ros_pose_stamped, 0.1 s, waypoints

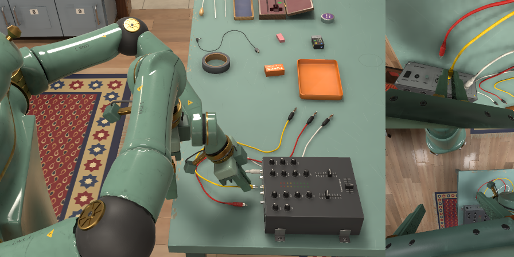R 410 -35 328, 0 0 -100, 0 100 0, 110. L 599 134 54, 46 -10 -88, 20 98 -1, 9. Base. Camera 403 -680 1016, 7 73 -68, 99 -13 -5
right_pose: {position: {x: 0.4102, y: -0.0347, z: 0.3282}, orientation: {x: 0.000, y: -1.000, z: 0.000, w: 0.001}}
right_gripper: {position: 0.1100}
left_pose: {position: {x: 0.5991, y: 0.1343, z: 0.0540}, orientation: {x: 0.094, y: 0.965, z: -0.028, w: 0.241}}
left_gripper: {position: 0.0094}
base: {forward: 0.0000, left: 0.0000, turn_left: 0.000}

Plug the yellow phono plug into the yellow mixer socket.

right_pose: {position: {x: 0.4102, y: -0.0348, z: 0.3284}, orientation: {x: 0.000, y: -1.000, z: 0.000, w: 0.001}}
left_pose: {position: {x: 0.6029, y: 0.1338, z: 0.0539}, orientation: {x: 0.094, y: 0.966, z: -0.024, w: 0.240}}
left_gripper: {position: 0.0000}
